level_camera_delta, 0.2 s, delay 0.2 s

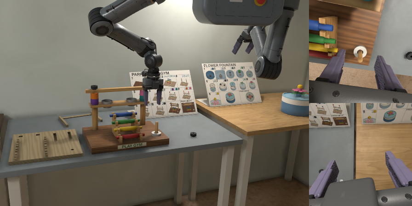R 490 180 1729, -26 87 43, 86 0 52, 94. L 2 425 1489, 0 100 0, 94 0 35, 58. Base. Camera 615, 1 28 96, 100 -3 0

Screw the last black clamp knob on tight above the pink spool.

R500500500500500500500 L581549512500467501500
